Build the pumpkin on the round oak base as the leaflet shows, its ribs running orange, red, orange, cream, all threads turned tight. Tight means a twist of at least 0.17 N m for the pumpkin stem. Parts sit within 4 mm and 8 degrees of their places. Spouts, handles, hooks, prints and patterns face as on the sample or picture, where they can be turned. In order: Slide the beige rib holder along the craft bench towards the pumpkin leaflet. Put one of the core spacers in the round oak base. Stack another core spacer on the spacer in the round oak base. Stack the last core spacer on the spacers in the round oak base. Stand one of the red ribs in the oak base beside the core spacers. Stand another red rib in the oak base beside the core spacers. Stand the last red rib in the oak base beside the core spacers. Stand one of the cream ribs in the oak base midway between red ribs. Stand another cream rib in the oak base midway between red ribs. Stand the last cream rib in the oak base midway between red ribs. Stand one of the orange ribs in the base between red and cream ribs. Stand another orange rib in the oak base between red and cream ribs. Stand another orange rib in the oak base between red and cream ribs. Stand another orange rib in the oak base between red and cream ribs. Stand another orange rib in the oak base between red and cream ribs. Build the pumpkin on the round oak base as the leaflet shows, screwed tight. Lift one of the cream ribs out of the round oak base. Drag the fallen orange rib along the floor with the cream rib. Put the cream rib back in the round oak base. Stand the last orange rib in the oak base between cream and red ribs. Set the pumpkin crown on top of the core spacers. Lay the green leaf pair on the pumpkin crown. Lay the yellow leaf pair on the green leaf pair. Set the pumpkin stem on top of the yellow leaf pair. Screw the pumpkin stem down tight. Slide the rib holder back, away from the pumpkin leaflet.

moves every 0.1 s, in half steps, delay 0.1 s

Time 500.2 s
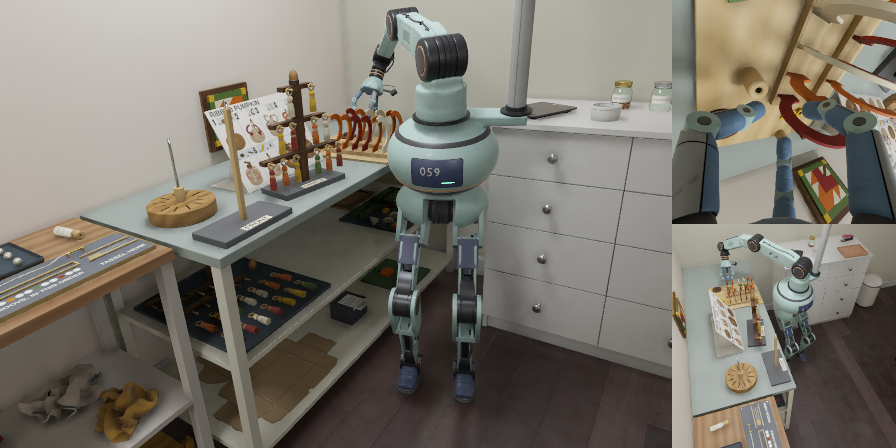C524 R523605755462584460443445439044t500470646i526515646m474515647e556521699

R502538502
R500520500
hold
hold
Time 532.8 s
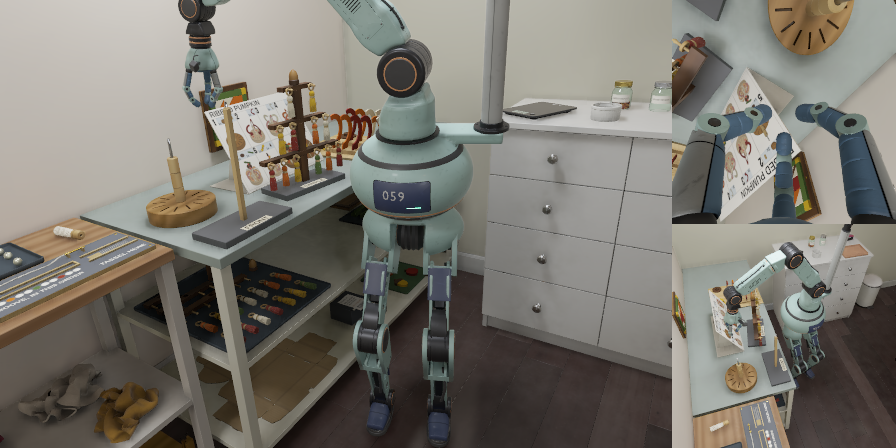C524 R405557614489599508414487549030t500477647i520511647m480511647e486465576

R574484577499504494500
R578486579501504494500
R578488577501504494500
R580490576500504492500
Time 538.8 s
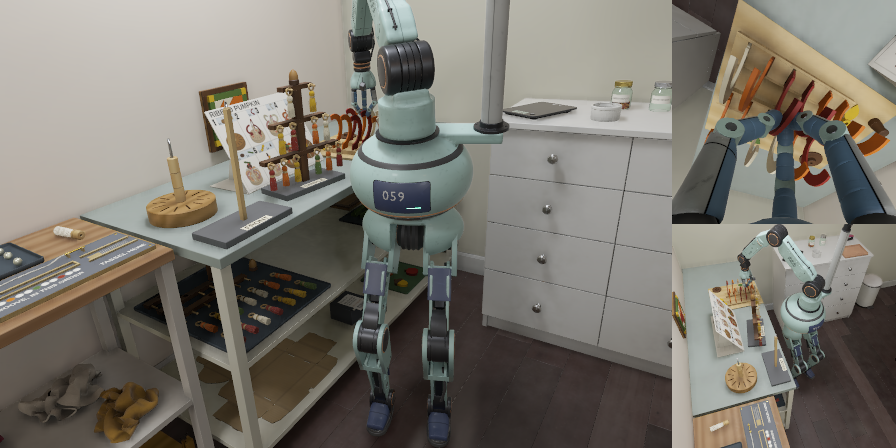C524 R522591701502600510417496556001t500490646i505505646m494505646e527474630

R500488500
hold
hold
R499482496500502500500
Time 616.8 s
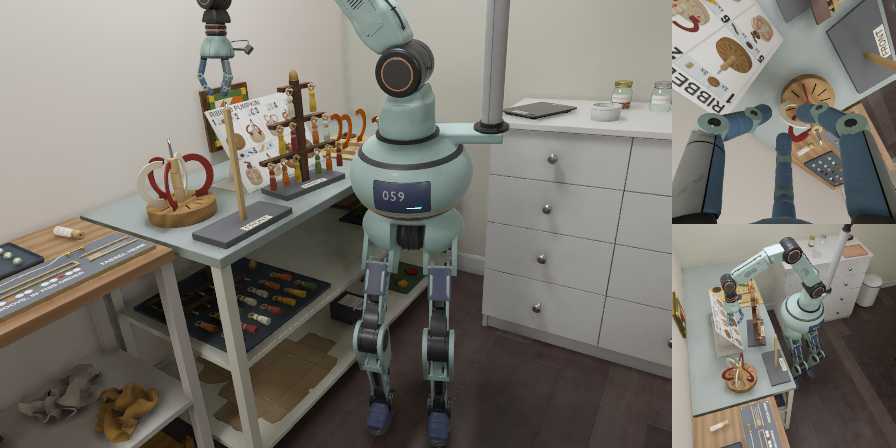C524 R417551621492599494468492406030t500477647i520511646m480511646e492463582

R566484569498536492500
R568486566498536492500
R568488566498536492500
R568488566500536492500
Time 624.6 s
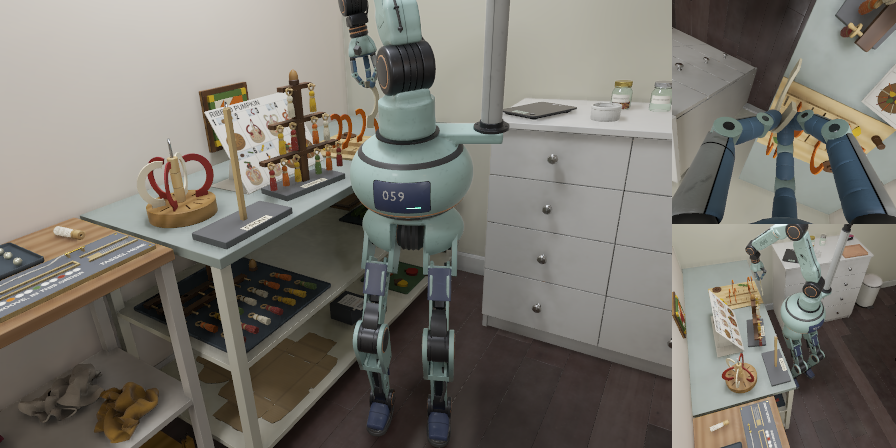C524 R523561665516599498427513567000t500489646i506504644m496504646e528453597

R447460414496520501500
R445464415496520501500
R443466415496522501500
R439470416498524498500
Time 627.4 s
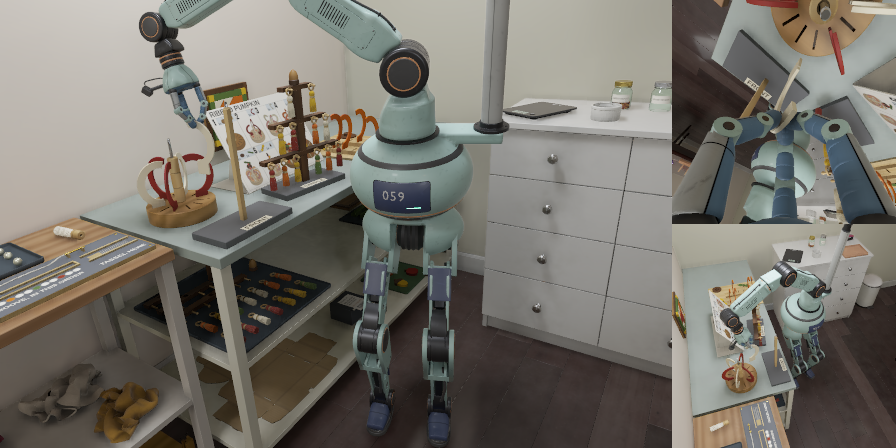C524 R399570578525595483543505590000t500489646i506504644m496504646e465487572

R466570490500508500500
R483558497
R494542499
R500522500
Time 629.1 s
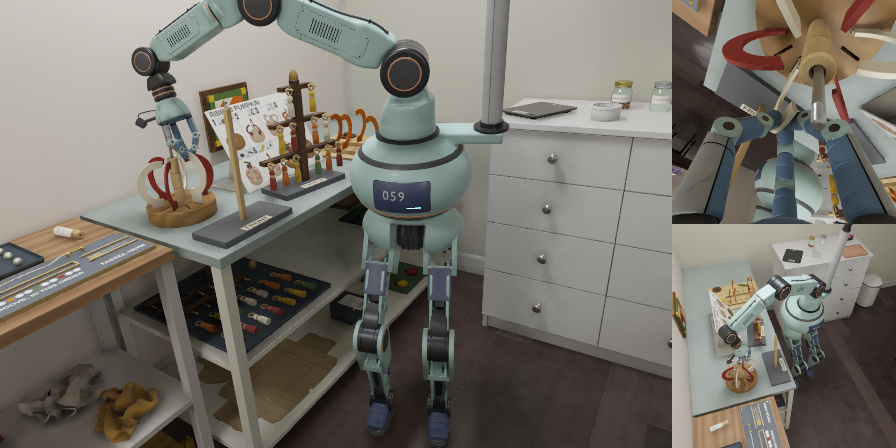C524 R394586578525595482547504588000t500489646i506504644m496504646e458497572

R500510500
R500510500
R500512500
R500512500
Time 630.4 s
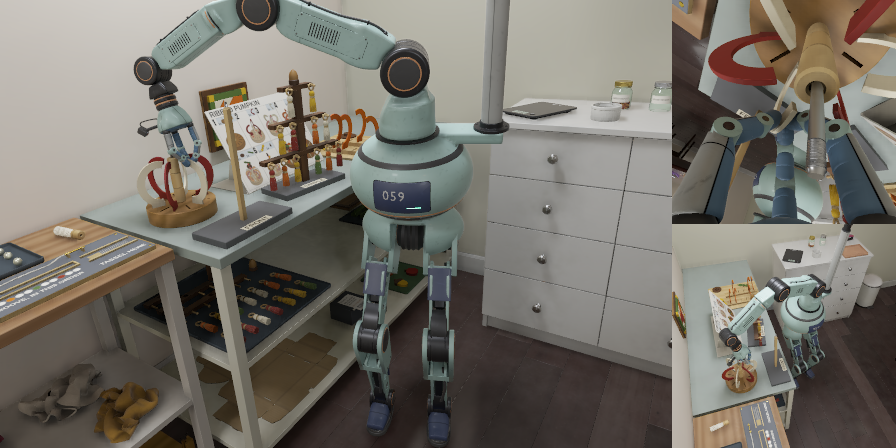C524 R394592578525595482547504588001t500489646i506504644m495504646e457500573

hold
hold
Rt500515492i485490489m517489487
Rt500507497i493495496m508495495
Rt500499500i501500500m499500500
Rt500498500i502501500m498501500
Rt500497500i502501500m497501500
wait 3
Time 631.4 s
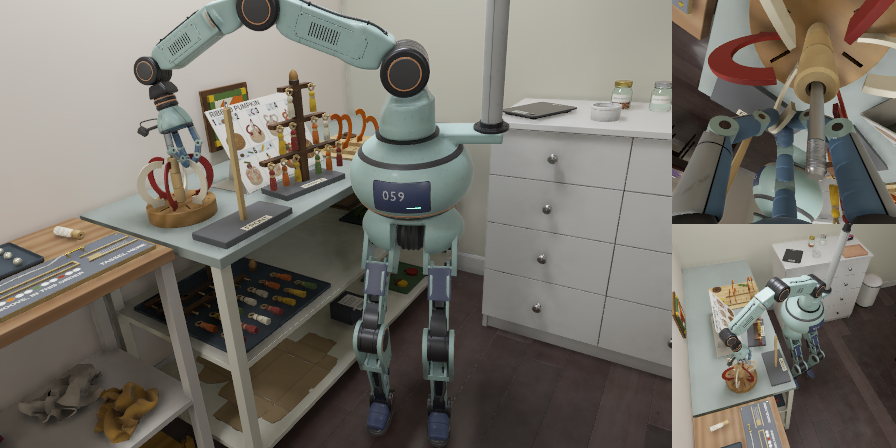C524 R394592578525595482547504588007t500485646i508506645m493506646e457500573

Rt500501500i502501501m496502501
Rt500501500i504501501m495502500
R500498500t500499500i504501501
R498488500t500499500i503501501m497501500
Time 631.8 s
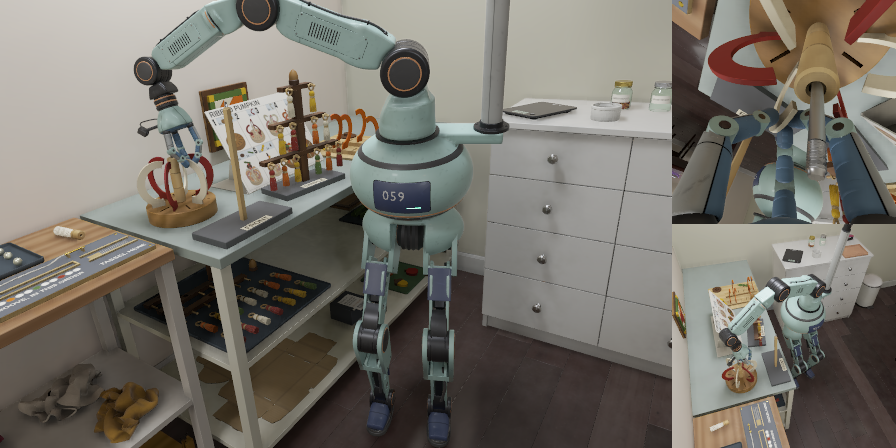C524 R394592578525595482547504588010t500486646i510506645m490507646e457500573

R496474503t500497500i503502501m497501501
R498460509t500492500i508505501m493504501
R499448515500502500500
R510442533502506500500i505503500
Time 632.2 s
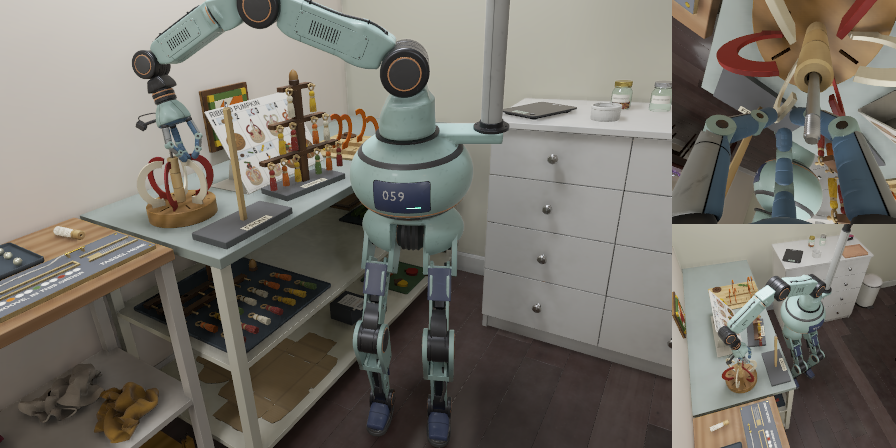C524 R393585579525595482547504588023t500480646i516510647m484510647e458497573

R525440556504510499500
R539446576506514499500
R549456584508518498500
R553470588508520498500
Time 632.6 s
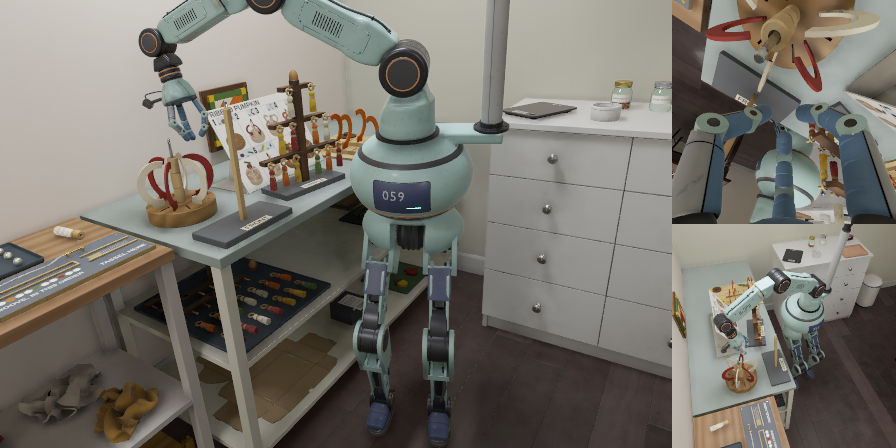C524 R400573592523596483554501584030t500477646i520511647m481512647e465487579

R556478589508522498500
R560486590510524498500
R560490588512524498500
R562492588512526500500
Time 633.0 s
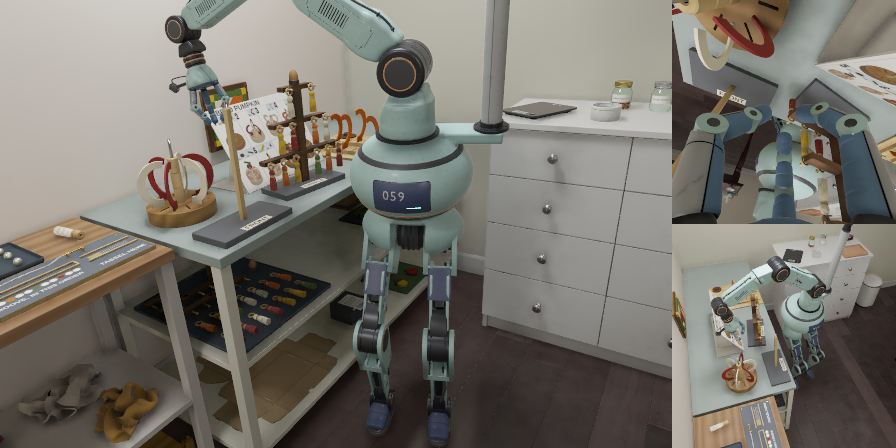C524 R411569609522596485566497575030t500477646i520511647m481512647e471481585

R564496588510526500500
R564496588510526500500
R564498588510526500500
R565498585510526500500
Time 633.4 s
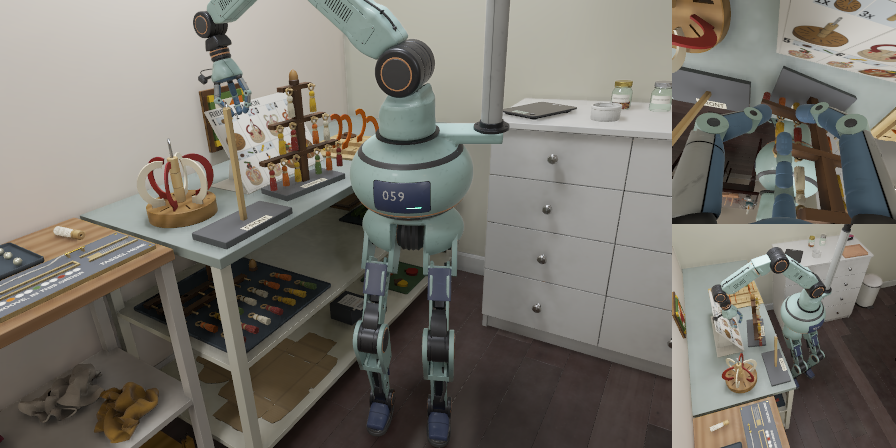C524 R424568628519598488580492560030t500477646i520511647m481512647e479475592

R567500585510526500500
R567500585511528502500
R567500583511528502500
R569500583511528502500
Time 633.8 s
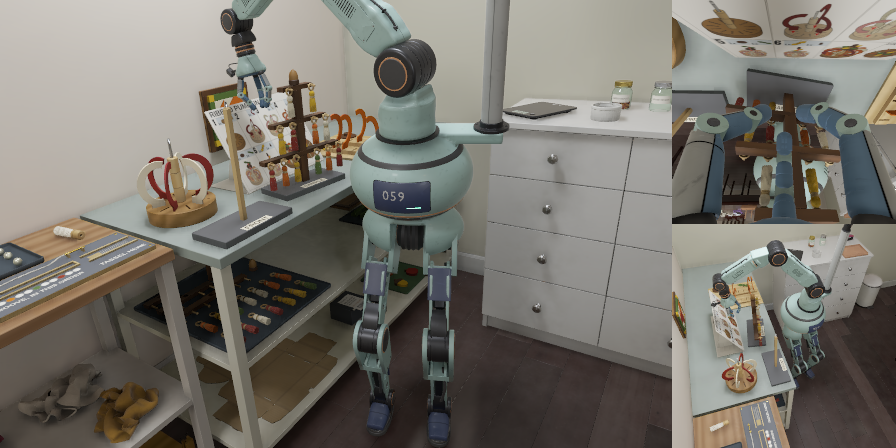C524 R440568649515599492592489539030t500477646i520511647m481512647e489471601

R571500582511528502500
R570498580511528504500
R572498580511528504500
R574498579509526504500
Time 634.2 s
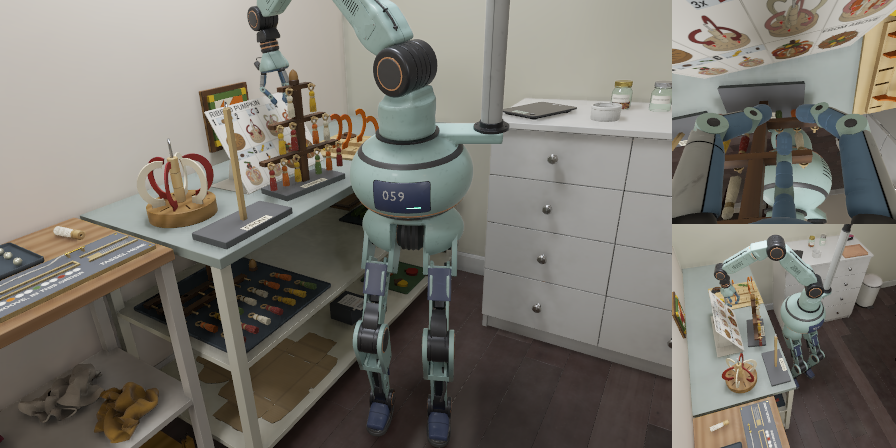C524 R456568667511599496598490517030t500477646i520511647m481512647e497469608

R574498579509526504500
R574498577509528504500
R574500576509528506500
R575500575509528506500
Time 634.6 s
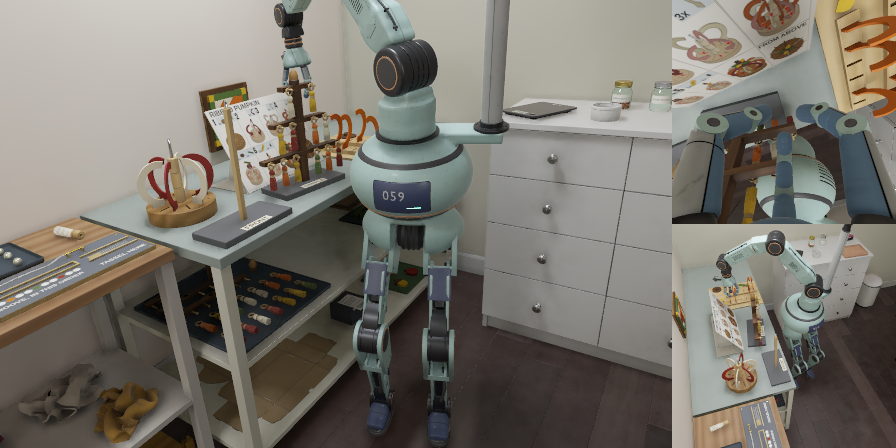C524 R470568683507600500600493499030t500477646i520511647m481512647e503470614

R576500577509528506500
R578500579509528506500
R578502577507526507500
R578506577507526507500
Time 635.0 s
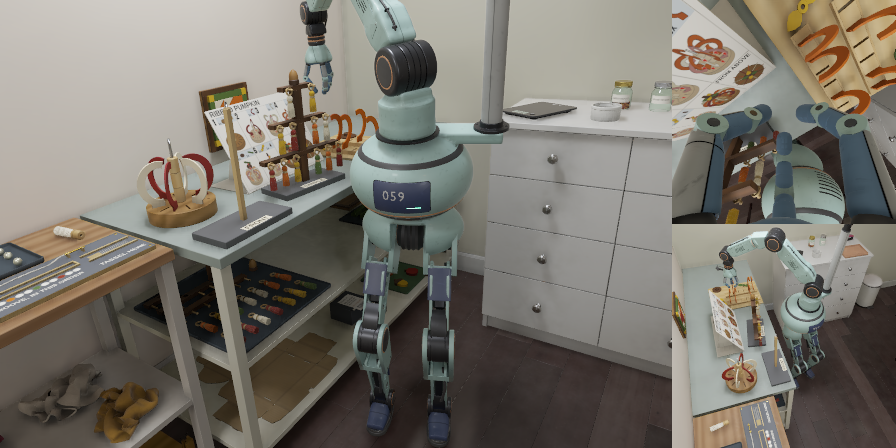C524 R489568702502600506597500475030t500477646i520511647m481512647e514472624

R575510575507526507500
R575514573507526507500
R575520575505524507500
R571532572505522507500
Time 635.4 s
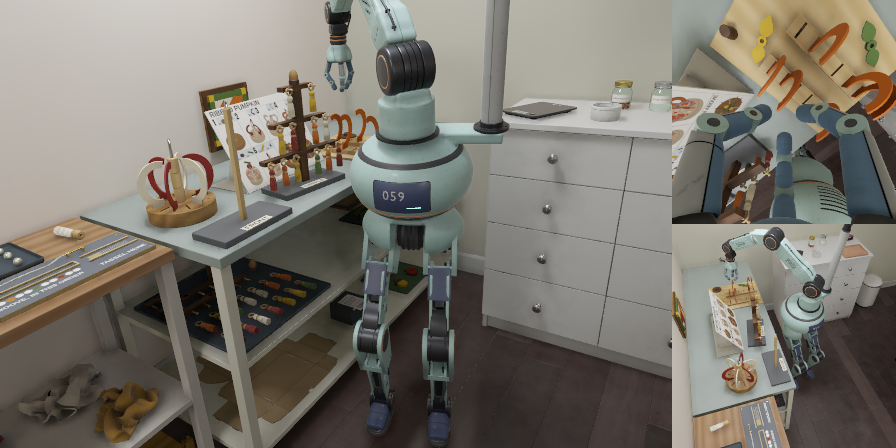C524 R503570716498600510591506459030t500477646i520511647m481512647e521476631

R567542571505520507500
R552550559505514505500
R537558544503510504500
R519552525
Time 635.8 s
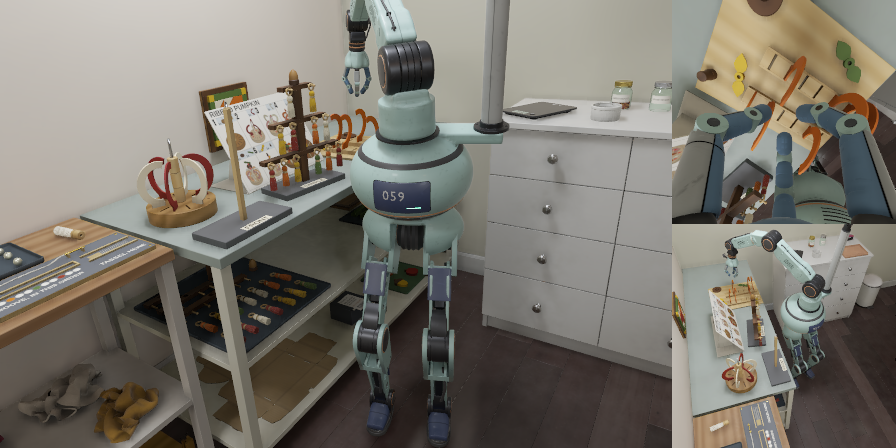C524 R517578731495599513584511447030t500477646i520511647m481512647e529487642

R506540509502502500500
R500524502
hold
hold
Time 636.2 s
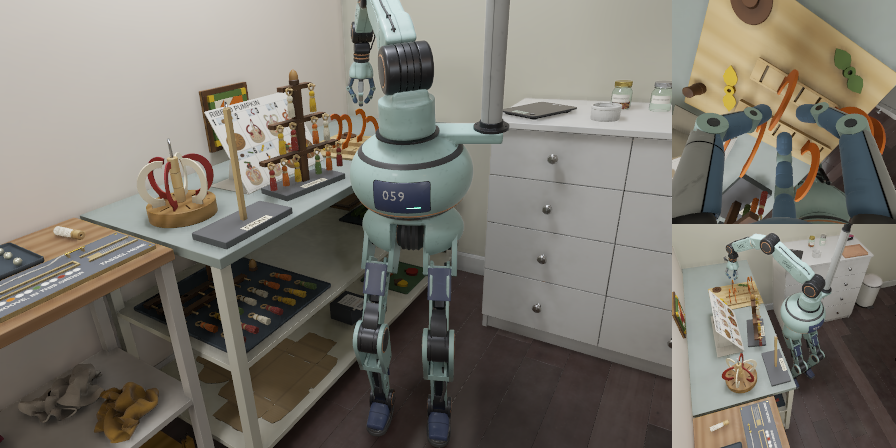C524 R520587734494599514582512445030t500477646i520512647m481512647e530493646

hold
R500520502502500502500
R501538504502498502500
R501542504502498502500
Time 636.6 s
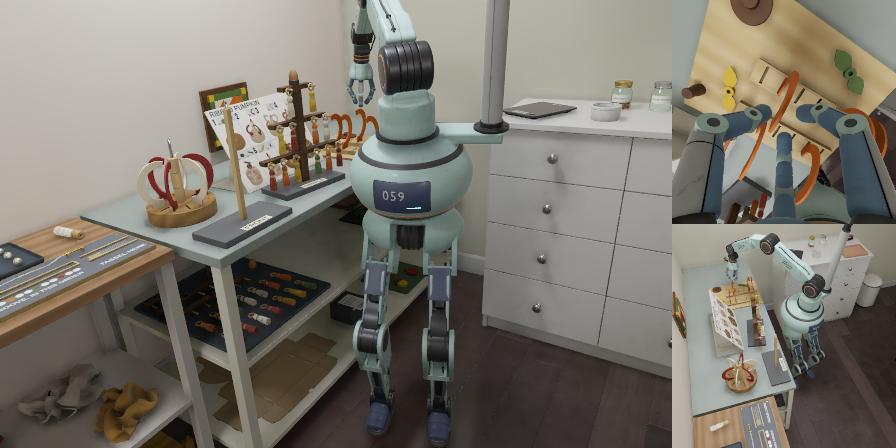C524 R520589734494599514582513445030t500477646i520511647m481512647e530494646

R498534502
R500522500
hold
hold
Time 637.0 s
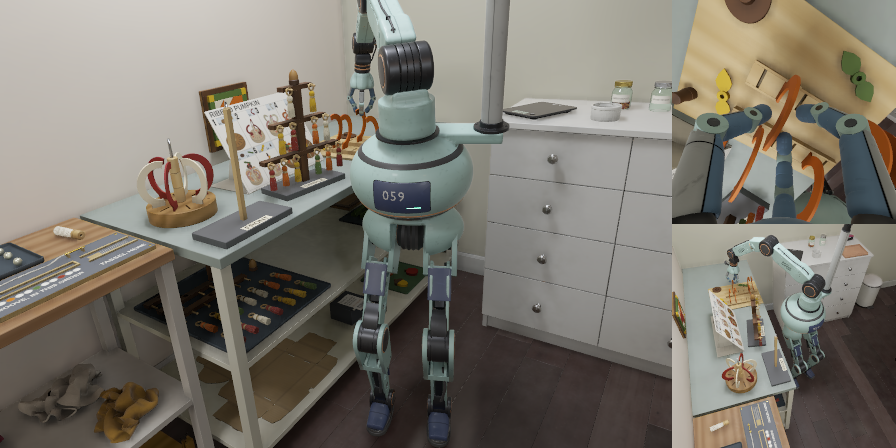C524 R520596735493599515583514446030t500477646i520512647m481512647e530497648

Rt500505500i496497500m505497500
hold
Rt500505500i496497500m505497499
Rt500505500i496498500m505497499
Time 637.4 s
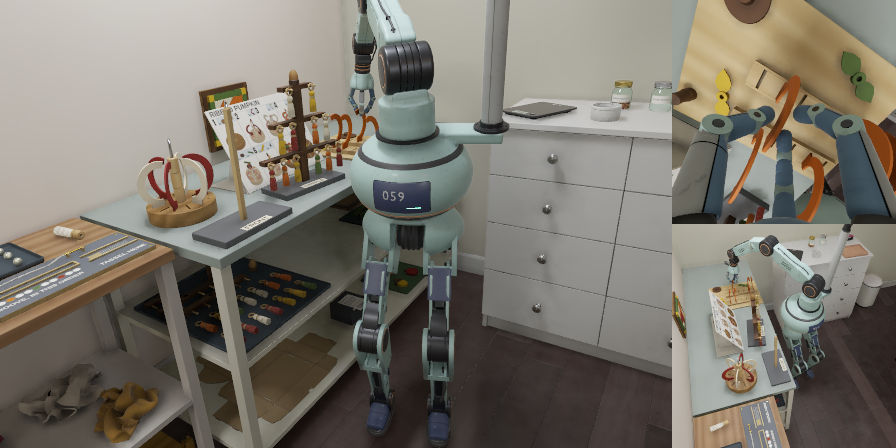C524 R520596735493599515583514446020t500482646i516509647m485509647e530497648

Rt500505500i496498500m505497500
Rt500505500i495498500
Rt500505500i495498500m504497500
Rt500505500i495497500m505497500
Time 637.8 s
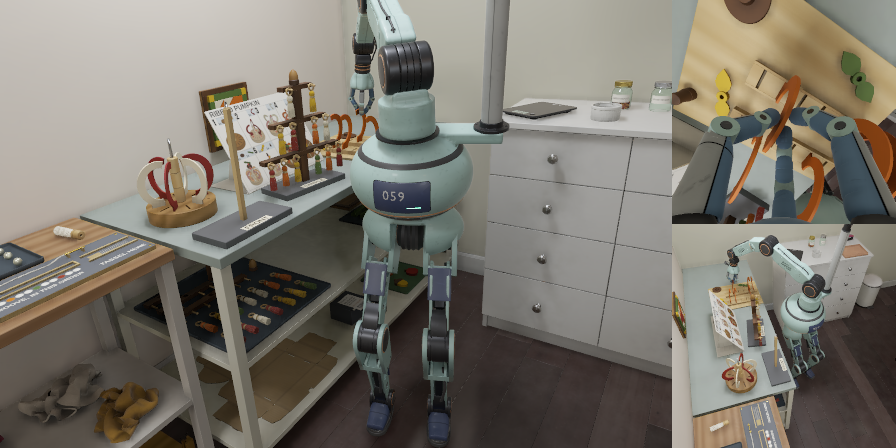C524 R520596735493599515583514446011t500487647i512507647m489507647e530497648

Rt500499500i495497500m503498500
Rt500499499i495496499m500499499
Ri494496499
Rt500507497i495496496m507496496
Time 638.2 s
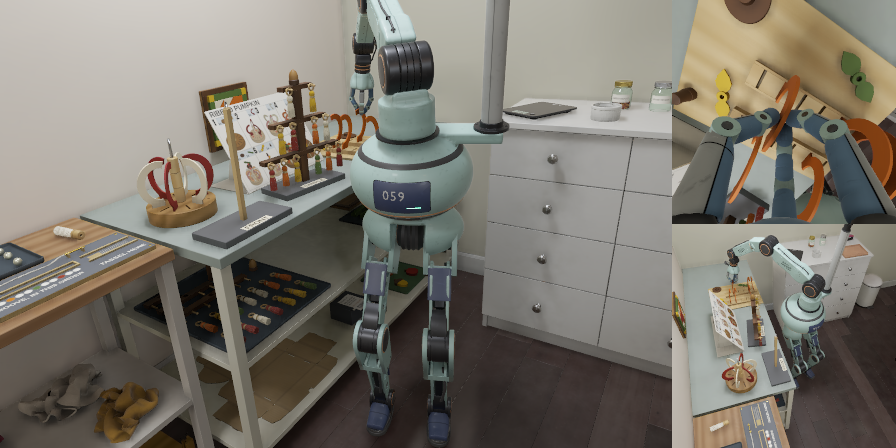C524 R520596735493599515583514446006t500486647i507505647m491505647e530497648

Rt500514494i488492491m515491491
Rt500519491i481489485m521488486
R500498500t500518490i480487484m520487486
R500492500
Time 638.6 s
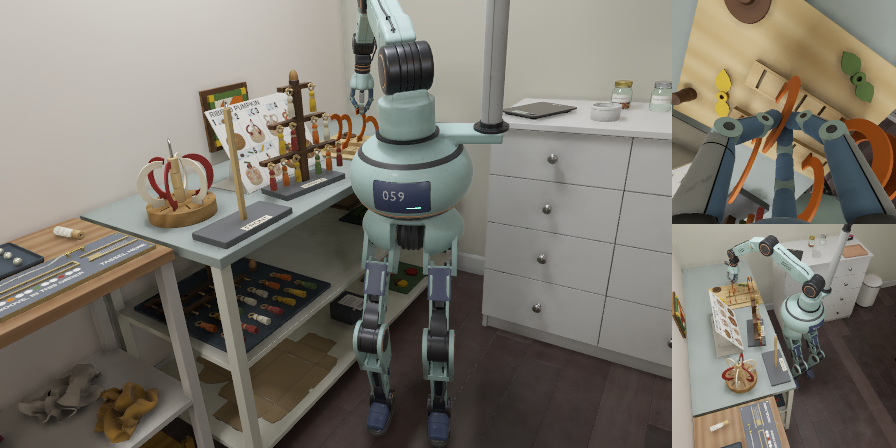C524 R520596735493599515583514446001t500489646i506505646m494504645e530497648

R500486500
R500478500i481488485
R502474500
R502474500
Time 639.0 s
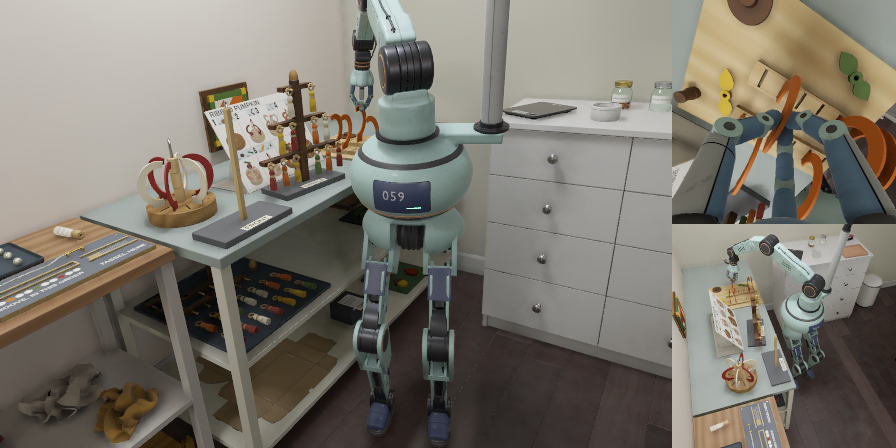C524 R520592735493599516583514446001t500489646i506504646m495504646e530495647

R500478500
R500488500
hold
hold
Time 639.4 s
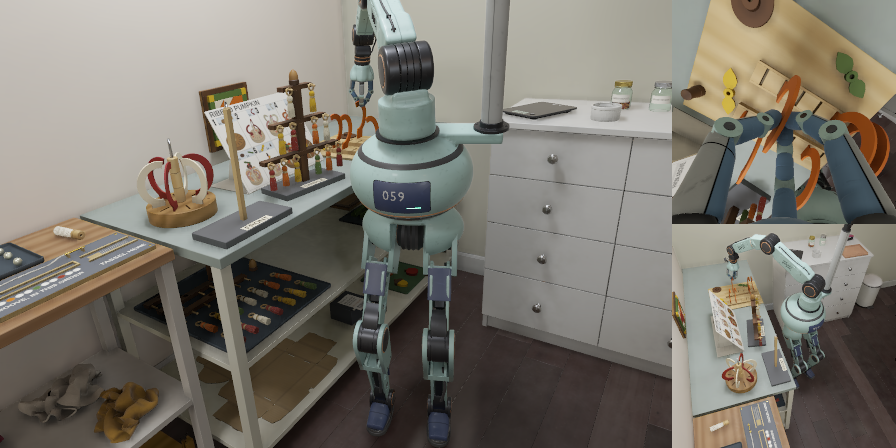C524 R520589735493599515583514446001t500489646i506504646m495504646e530493646

R500482500
R497460496500498500500
R494434489502492498500
R488416480503486495500
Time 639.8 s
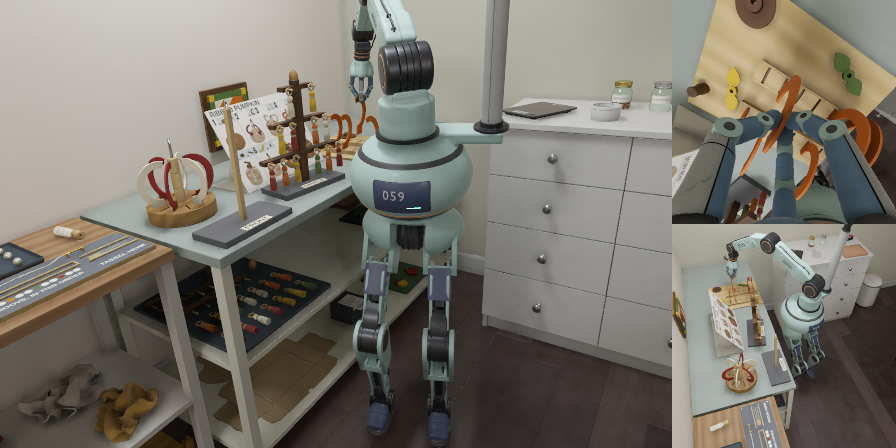C524 R519581734493599516584514448001t500489646i506504646m495504646e530489643

R478404470503482493500
R470402463503480493500
R461408455500476492500
R453414448500476492500
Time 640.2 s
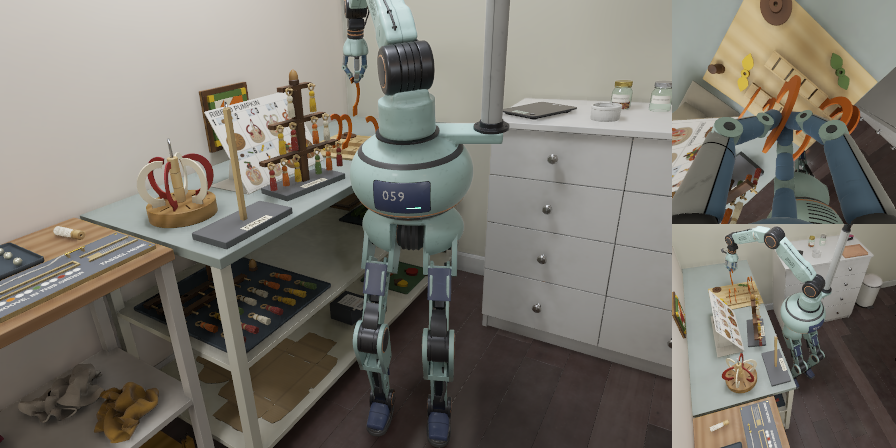C524 R513560726496598517592510462001t500489646i506504646m495504646e527476632

R446424441499476494500
R441432436497474494500
R436442433495474495500
R432450430493474495500
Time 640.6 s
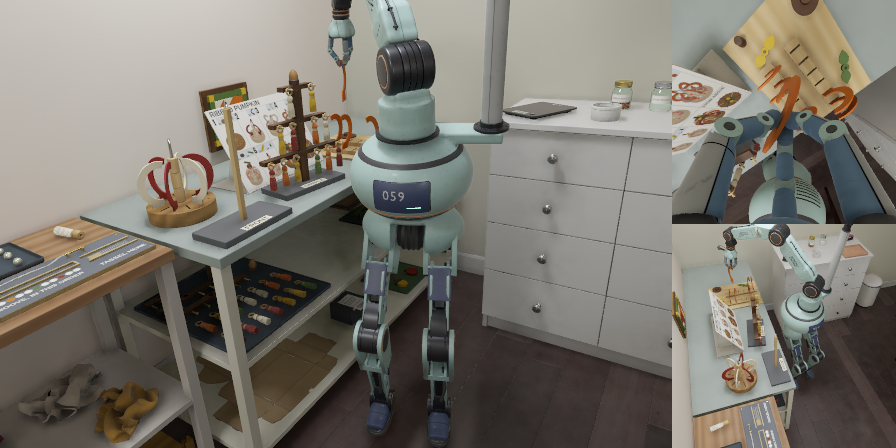C524 R503547714497599516597506477000t500489646i505504646m495504645e523469623

R427458428491474496500
R425464429491476498500
R423470427491476498500
R421472428492476500500
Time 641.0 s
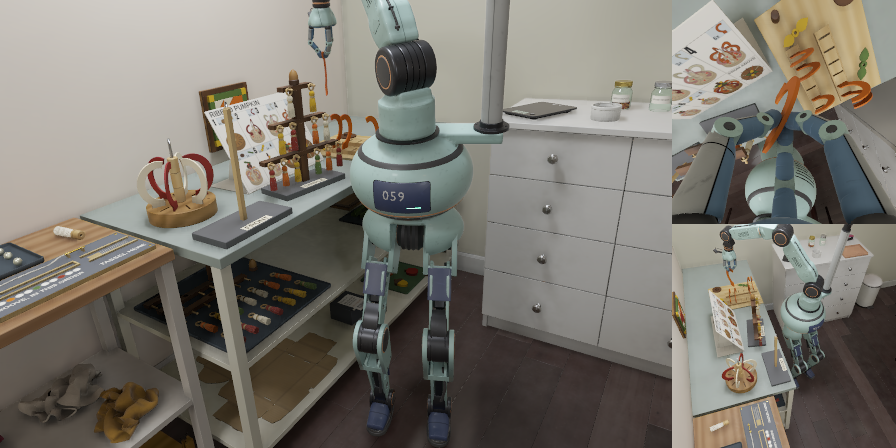C524 R485537696498599510600502498000t500489646i505504646m495504645e516462610

R421476428492476502500
R421482428492476502500
R419486426492476502500
R417488426492476502500
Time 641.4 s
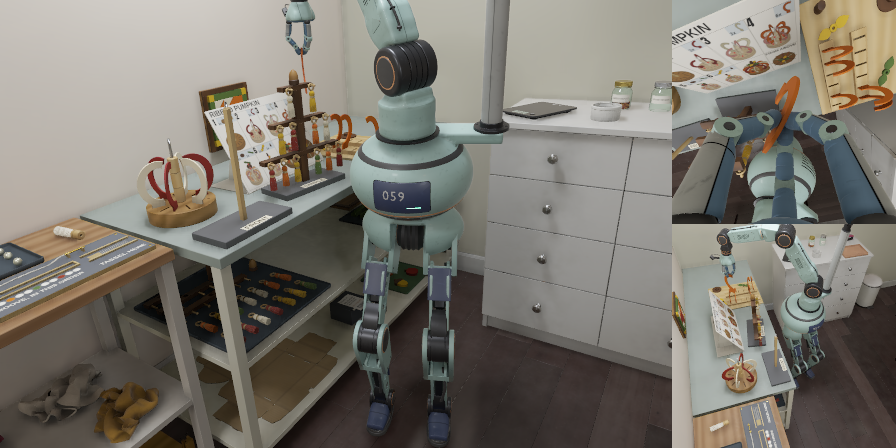C524 R469533682497600505599503514000t500489646i505504646m495504645e512460604

R417490428493476503500
R417492428494474503500
R417496428495474505500
R417498430495476505500
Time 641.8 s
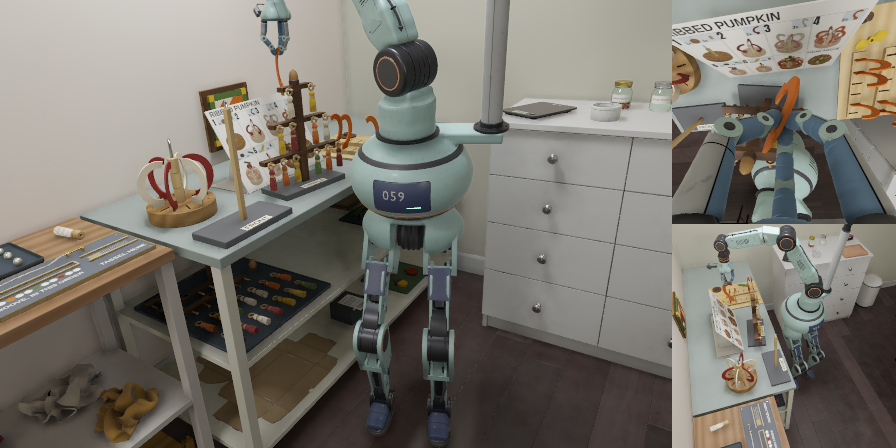C524 R451531666495600500594505532000t500489646i505504646m495504645e507460598

R415500431495476507500
R413504431495474507500
R413506431498474509500
R414506433498476509500
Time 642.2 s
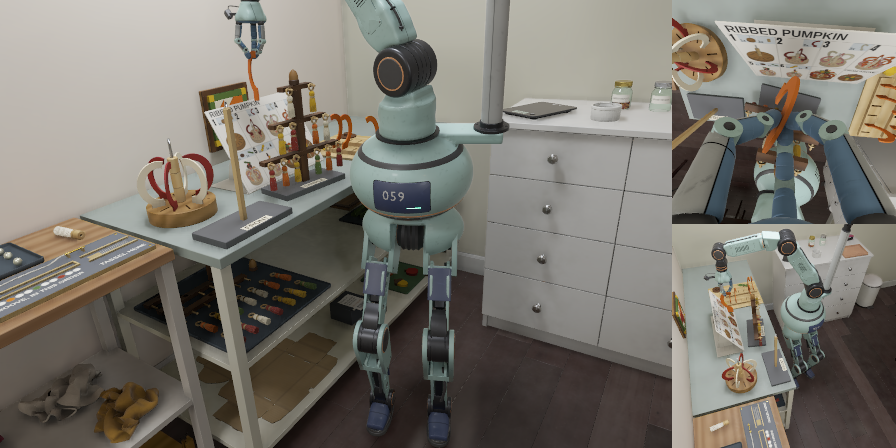C524 R432532651491600496586510550000t500489646i505504646m495504645e500461593

R414508433498476509500
R412512431500474508500
R412512431502474510500
R414514433500474510500
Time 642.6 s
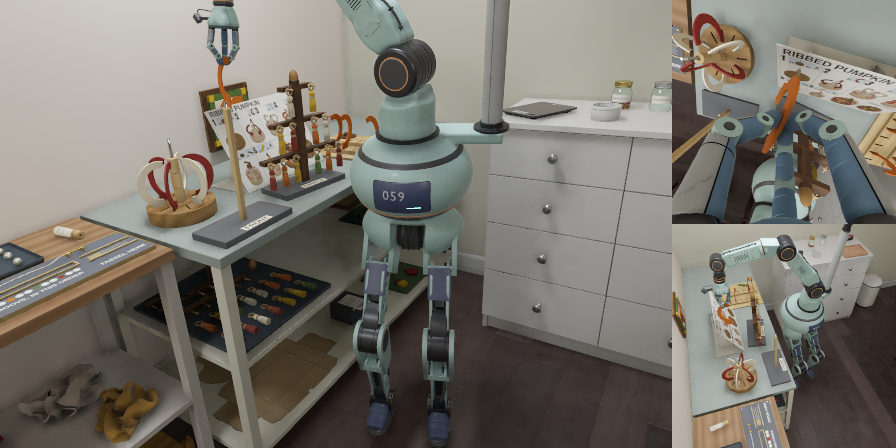C524 R413533636486599494575514565000t500489646i505504646m495504645e492464590

R414516435502474510500
R414518435502472510500
R414520433502472510500
R416524435504474509500
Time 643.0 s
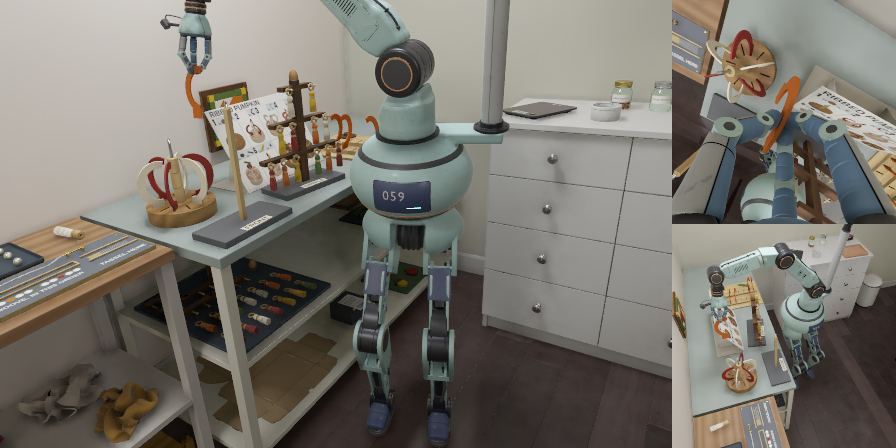C524 R392537620481598492557518580000t500489646i505504646m495504645e481472586

R414526433506472511500
R416528435506472511500
R418534434506470509500
R420538434505470507500
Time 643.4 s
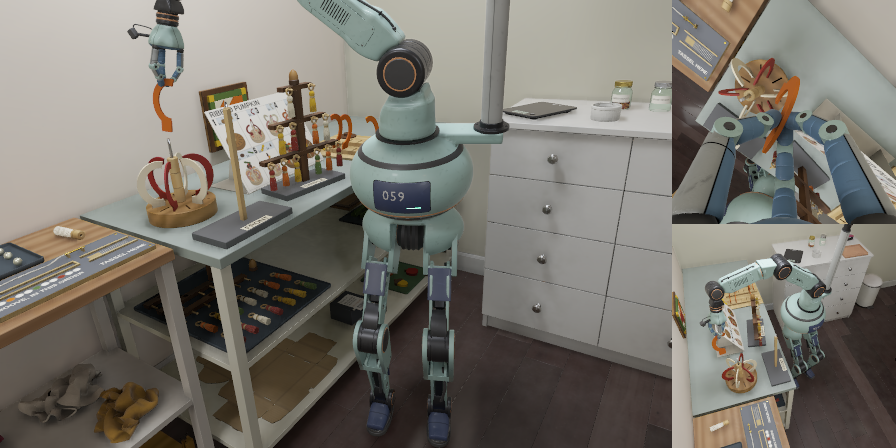C524 R373544605476597492537517592000t500489646i505504646m495504645e470482582

R426546433507470505500
R434554433509468502500
R453564438510466498500
R473574446509468492500
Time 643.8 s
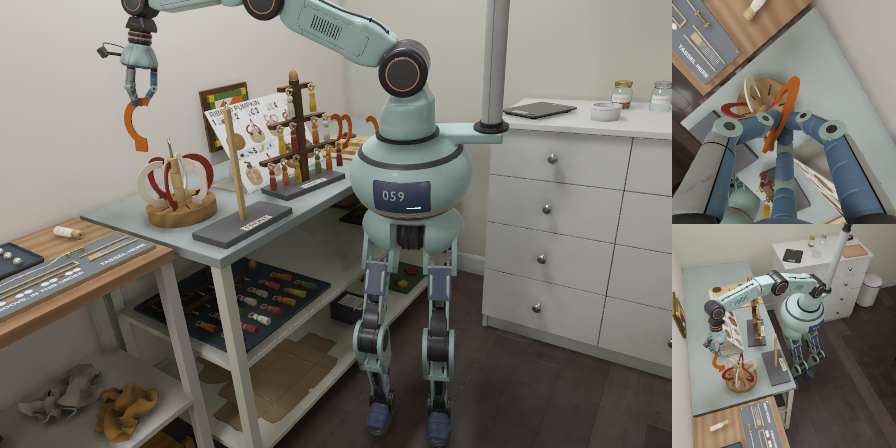C524 R360553592477597492517512598000t500489646i505504646m495504645e460494579

R498582458508472488500
R519588472507476484500
R530584484506484487500
R525572493502492489500
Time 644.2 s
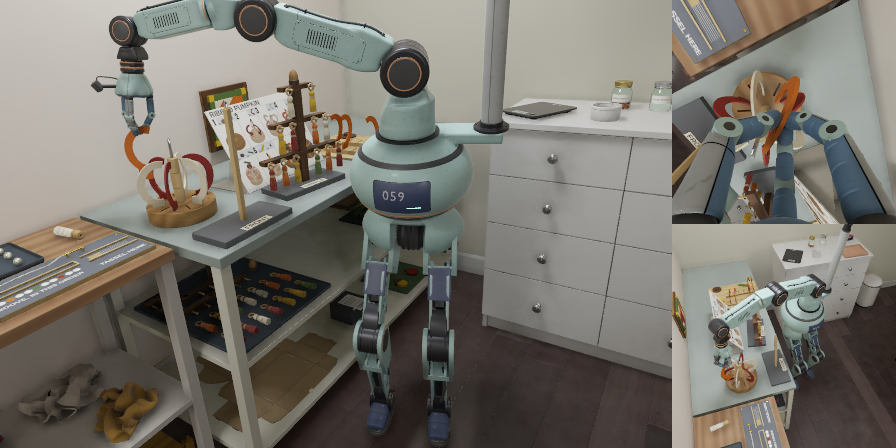C524 R361572584488599494498505600000t500489646i505504646m495504645e454506574

R516554499501496494500
R506540499
R500522500
hold
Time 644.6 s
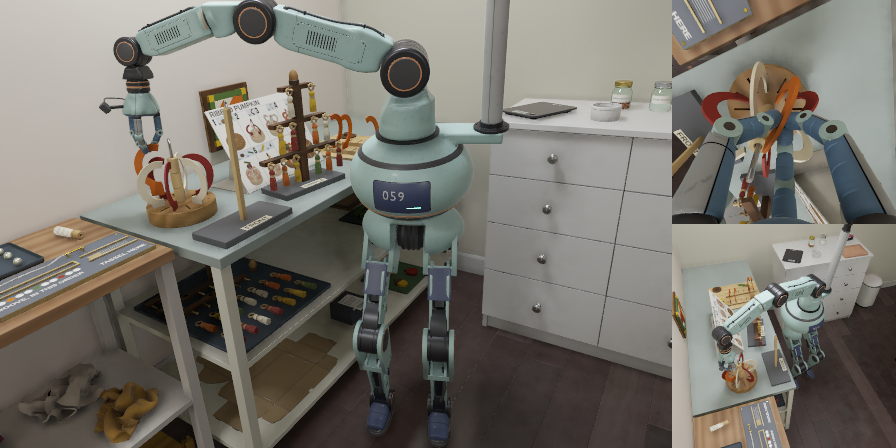C524 R364582584492600495495505600000t500489646i505504646m495504645e454507573

hold
R500498500
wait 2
R500502500
R500506500
R500510500
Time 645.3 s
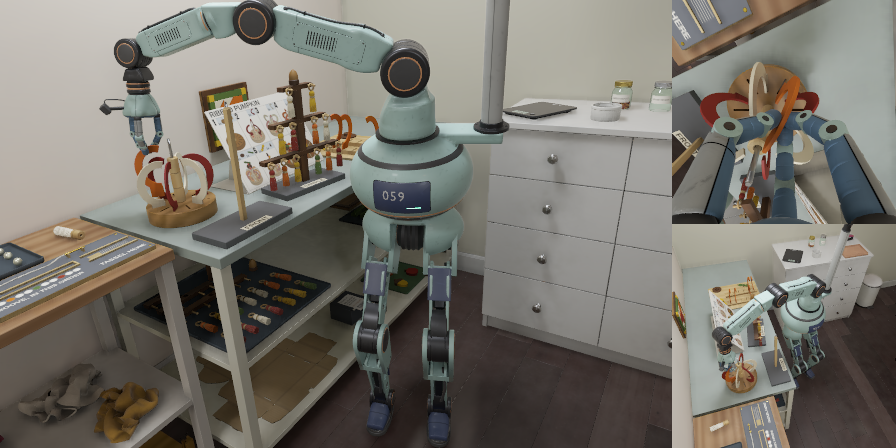C524 R364583584492600495495505600000t500489646i505504646m495504645e453508573

R500510498
R500510498500500502500
R500508498
R500508500
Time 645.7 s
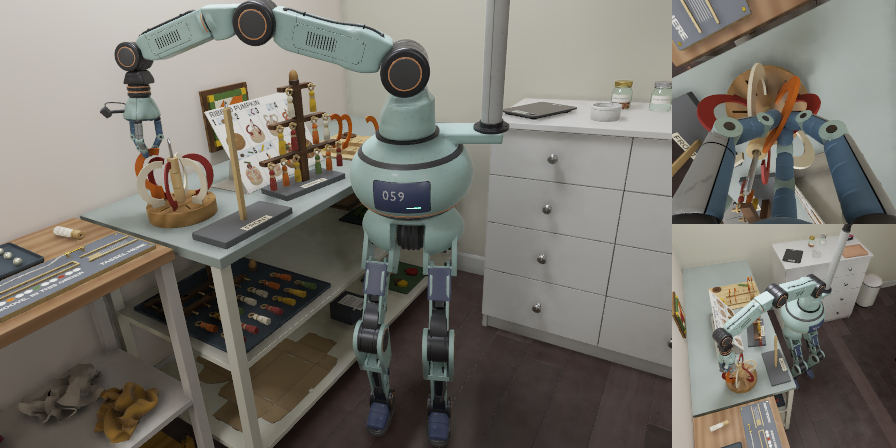C524 R364585584491600495495505600000t500489646i505504646m495504645e453508573

R500510500
R500512500
R500512500
R500510500
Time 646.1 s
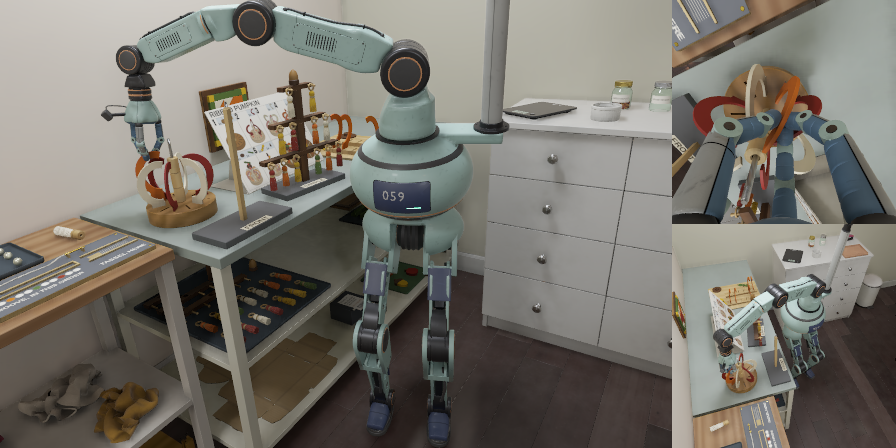C524 R364588584491599495495505600000t500489646i505504646m495504645e453509573

R500510500
R500510500
R500510500
R500510500
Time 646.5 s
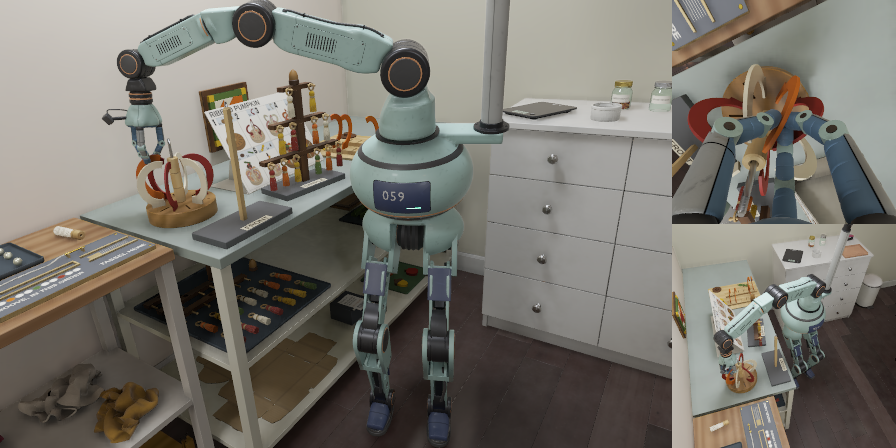C524 R364590584491599495495505600000t500489646i505504646m495504645e453509573

R500500500
Rm519488486
hold
hold
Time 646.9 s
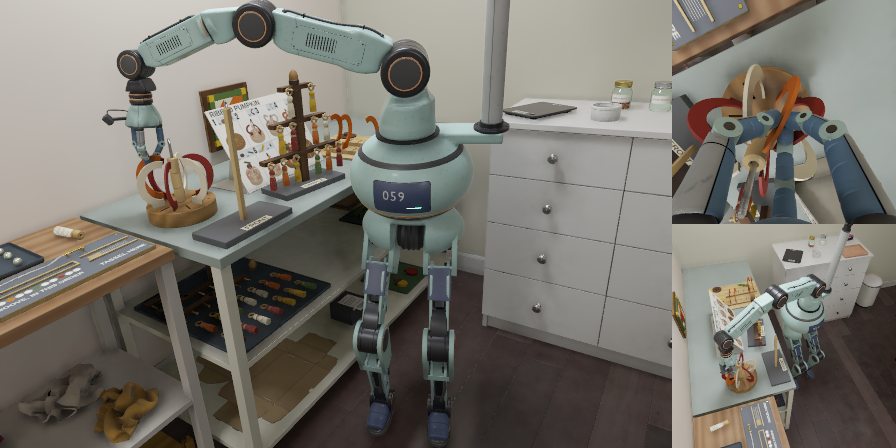C524 R364590584491600495495504600000t500489646i505504646m495504645e453509573

hold
hold
R500490500
R500480500
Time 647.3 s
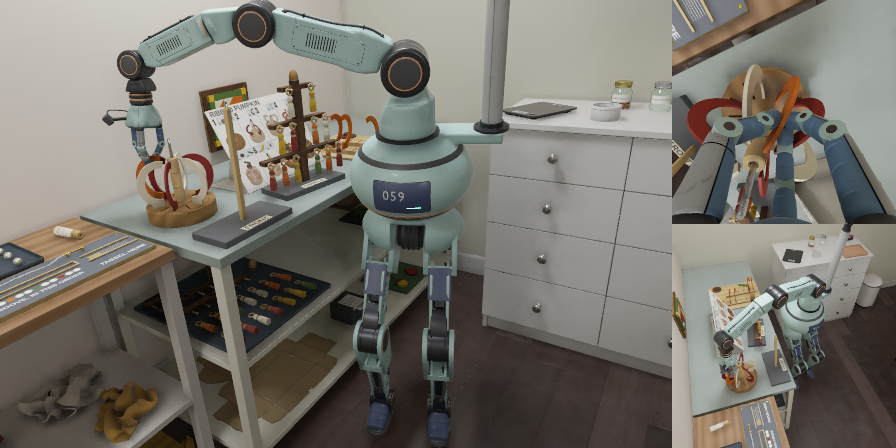C524 R364590584491599495495505600000t500489646i505504646m495504645e453509573

R500474500
R500476500
R500486500
hold
